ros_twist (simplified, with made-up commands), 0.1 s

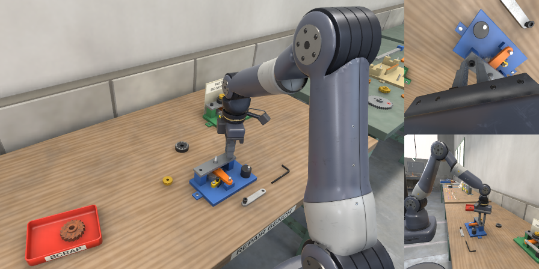R 490 -132 80, 0 -1 -100, -84 54 0, 18. Base. Camera 14 365 641, 63 -51 -59, -60 -80 5

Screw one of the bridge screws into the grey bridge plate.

twist: {linear: {x: -0.002, y: -0.001, z: -0.004}, angular: {x: 0.03, y: 0.08, z: 1.95}}
gripper: {position: 0.018}
cmd_vel: {linear: {x: 0.000, y: 0.000}, angular: {z: 0.00}}
